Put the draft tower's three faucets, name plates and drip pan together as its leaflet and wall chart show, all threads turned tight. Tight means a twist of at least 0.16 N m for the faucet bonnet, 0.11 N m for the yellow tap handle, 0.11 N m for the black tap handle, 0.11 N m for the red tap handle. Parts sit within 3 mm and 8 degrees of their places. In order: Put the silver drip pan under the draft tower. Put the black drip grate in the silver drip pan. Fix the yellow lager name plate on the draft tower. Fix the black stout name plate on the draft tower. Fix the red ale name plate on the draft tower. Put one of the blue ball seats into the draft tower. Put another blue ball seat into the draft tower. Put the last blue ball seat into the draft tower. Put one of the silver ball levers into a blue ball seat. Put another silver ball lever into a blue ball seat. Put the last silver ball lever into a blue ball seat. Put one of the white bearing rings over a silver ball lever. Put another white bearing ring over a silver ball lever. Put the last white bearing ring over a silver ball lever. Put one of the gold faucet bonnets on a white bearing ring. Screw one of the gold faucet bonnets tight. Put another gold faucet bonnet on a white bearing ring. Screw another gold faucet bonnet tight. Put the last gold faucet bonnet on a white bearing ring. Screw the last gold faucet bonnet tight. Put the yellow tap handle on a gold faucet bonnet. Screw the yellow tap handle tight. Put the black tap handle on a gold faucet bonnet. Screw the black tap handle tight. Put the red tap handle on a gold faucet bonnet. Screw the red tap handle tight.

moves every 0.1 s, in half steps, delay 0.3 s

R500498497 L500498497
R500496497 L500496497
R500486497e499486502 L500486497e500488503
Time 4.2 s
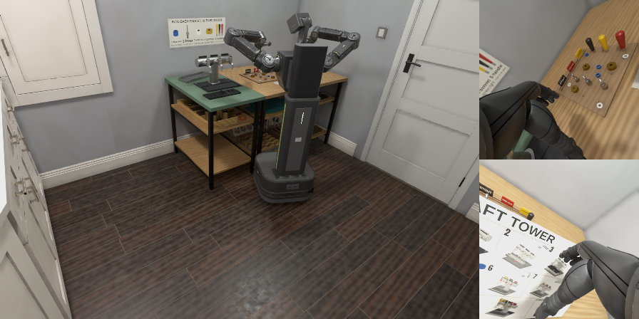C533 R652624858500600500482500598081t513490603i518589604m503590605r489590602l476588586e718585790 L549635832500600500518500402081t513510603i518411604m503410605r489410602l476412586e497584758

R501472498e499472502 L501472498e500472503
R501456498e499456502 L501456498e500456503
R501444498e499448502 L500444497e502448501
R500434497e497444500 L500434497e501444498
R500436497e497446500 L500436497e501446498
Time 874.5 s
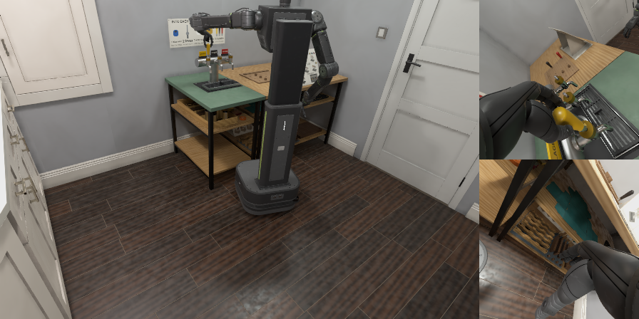C533 R637715747520598498461510591081t513490603i518589604m503590605r489590602l476588586e649611683 L452609803501600500421500439027t514481605i520442606m506442606r492467549l482467544e450559720

Lr500499504l500500503
L502498499500482500500
L501500497498440501500r500499503
L498500496499398503500r500500502l500500501
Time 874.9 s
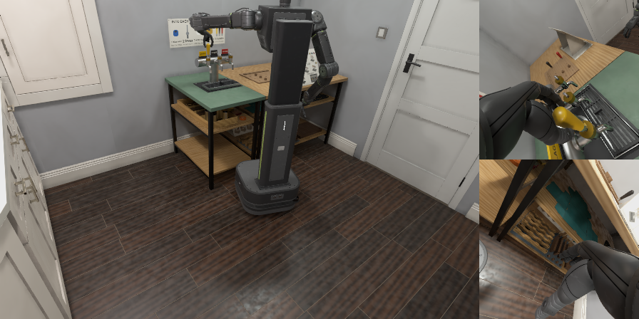C533 R637715748520598498461510591081t513490603i518589604m503590605r489590602l476588586e649611683 L452609803501600500421500439038t513486605i520436606m506436606r492467552l482467547e450559720

L500498496499374503500t500499500l500500501e474470425
L503496496503366501500l500500501
L508496498504366498500l500500502
L508496503504366500500
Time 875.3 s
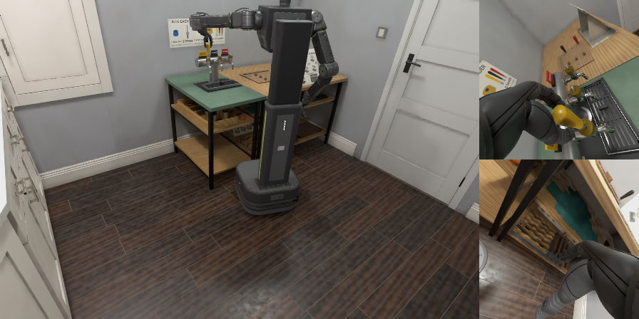C533 R637715748520598498461510591081t513490603i518589604m503590605r490590602l476588586e649611683 L452610803499600498449498414038t513486605i520436606m506436606r492466555l482467548e447558714

L506494503505364502500
L502494504506370503500
L501494502505408504500e512498544
L501494502504450503500
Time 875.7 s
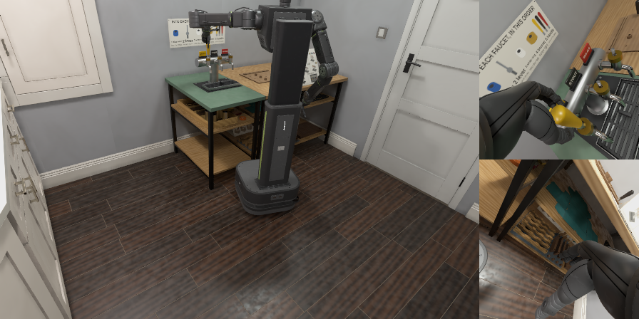C533 R637715747520598498461510591081t513490603i518589604m503590605r489590602l476588586e649611683 L452610803501600497524497403037t513485605i520436606m506436606r492466555l482467550e445554707

L500496500
L501498497
hold
Lt500499500i500502500m500501500
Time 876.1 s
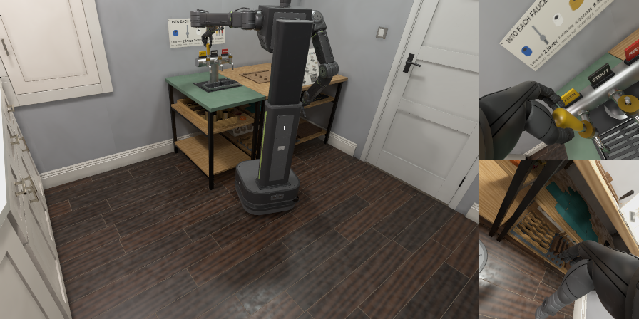C533 R637715748520598498461510591081t513490603i518589604m503590605r489590602l476588586e649611683 L452609804501600500568500426037t513485605i520436606m506436606r492466555l482467550e447555713

Lt500495500i500507500m500506500
L504498498
Lt500495500i500507500m500506500
Lt500495500i500507500m500506500
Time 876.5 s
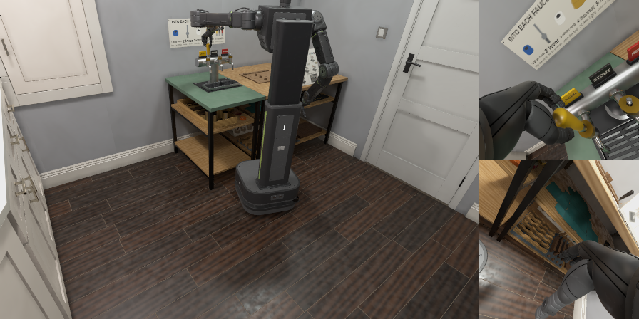C533 R637715747520598498461510591081t513490603i518589604m503590605r489590602l476588586e649611683 L452609803500600500568500427035t513485605i520437606m506437606r492466555l482467550e447554714

Lt500500499i500508500m500506500
L504498498t500495499i499504499m500502499
L504498498500530500500t501484496i499506497m499505497r499500498l500500498
L504500498498574501500t502475493i498509496m499507496l501500498
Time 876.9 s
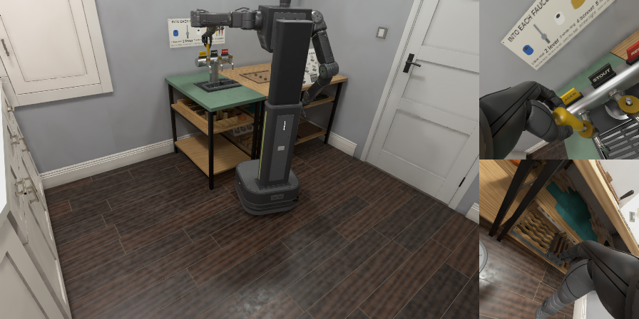C533 R637715748520598498461510591081t513490603i518589604m503590605r490590602l476588586e649612683 L452609803500600500568500427024t513481605i520445606m506444606r492466555l482467550e447554714

L503500496497612499500t502475492i498511496m499509496r500500497
L500498496500630500500i498513496m500510496l501499498
L498498496502634499500r500500498
L497498499504634498500r500500498l500500498
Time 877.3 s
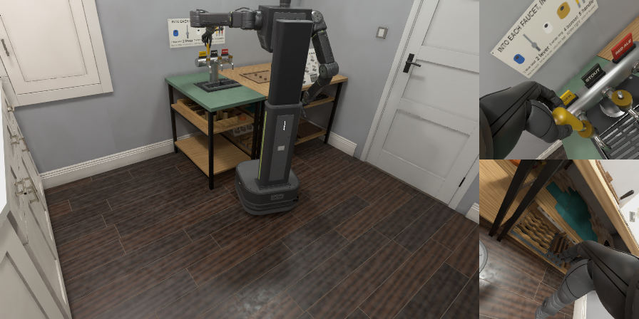C533 R637715748520598498461510591081t513490603i518589604m503590605r489590602l476588586e649611683 L453609803500600498541498409022t513479604i520445606m505445605r491466553l482467548e446554710

L498498501505636497500r500500498l500500498
L501498502504640495500
L504496503504622495500r500500498l500500498
L505496502504580495500
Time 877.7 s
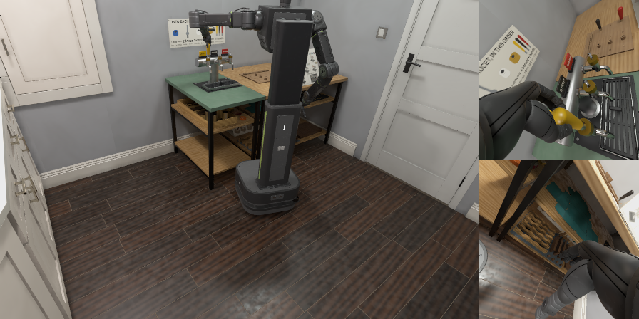C533 R637715747520598498461510591081t513490603i518589604m503590605r489590602l476588586e649612683 L452609803499600497474497403021t513479604i520445606m505445605r492466551l482467546e445555708

hold
Lr500499498l500499499
hold
hold
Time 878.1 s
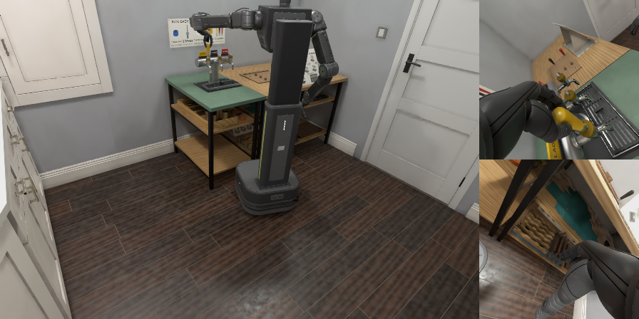C533 R637715748520598498461510591081t513490603i518589604m503590605r489590602l476588586e649612683 L452609804500600500421500438021t513479604i520445606m505445605r492466549l482467544e449559720

Lt500482495i498511497m500508497
Lt500493499i499504499m500503499
Lt500501500i500499500m500499500
Lt500501500i500499500m500499500
Lt500501500i500498500m500498500
Lt500502500i500498500m500498500
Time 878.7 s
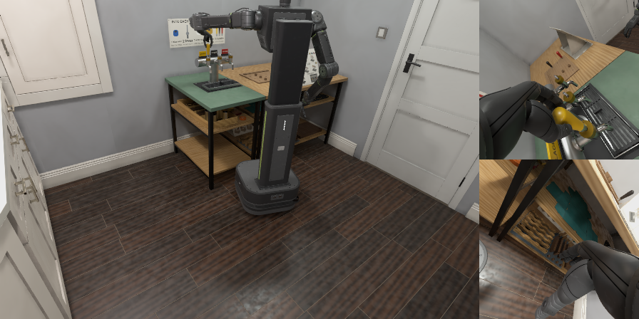C533 R637715747520598498461510591081t513490603i518589604m503590605r489590602l476588586e649611683 L452609803500600500421500439023t513480605i520445606m505444605r492466548l482466543e450559720

Lt500504500i500494500m500495500r500500501l500501501
Lt500505500i500493500m500494500r500502502l500501503
Lt500503500r500501505
Ll501501505
hold
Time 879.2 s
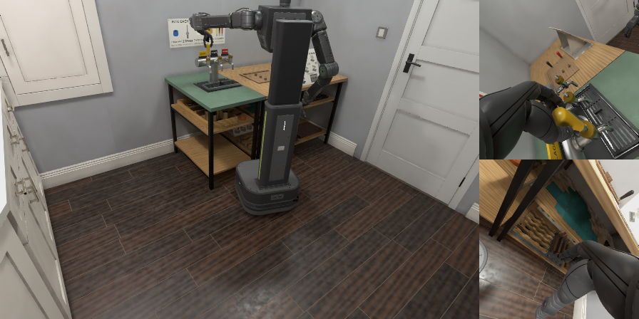C533 R637715747520598498461510591081t513490603i518589604m503590605r489590602l476588586e649611683 L452609803500600500421500439034t513485605i520438606m505438605r492466549l482467544e450559720

Li500500499r500500502
L504498498500496500500r500500502l500500501
L501498497498458501500e486486465
L499500498498414501500r500500501
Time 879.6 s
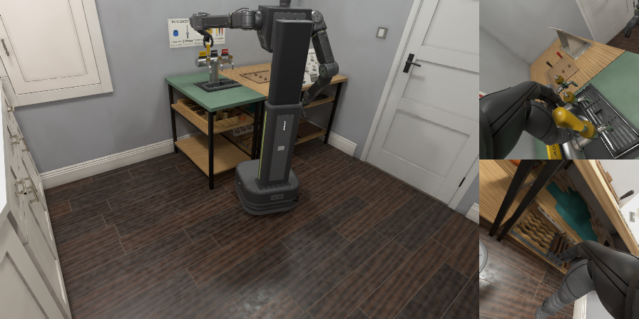C533 R637715747520598498461510591081t513490603i518589604m503590605r490590602l476588586e649611683 L452609803500600500421500439037t513486605i520435606m505436605r492467553l482468549e450559720

L500498496499380503500r500500501l500500501
L503498496501368502500
L505496497504366500500
L507496501504366500500
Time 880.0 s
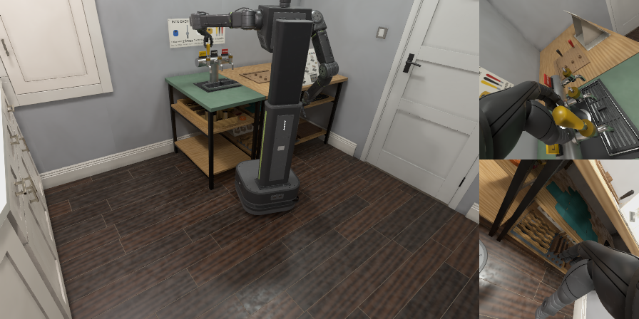C533 R637715748520598498461510591081t513490603i518589604m503590605r489590602l476588586e649611683 L452610803499600498450497413037t513486605i520436605m505436605r492467555l482468550e447556712

L506496503504364500500e503492514
L505494504505362502500
L502494504506392503500
L501494502505436504500
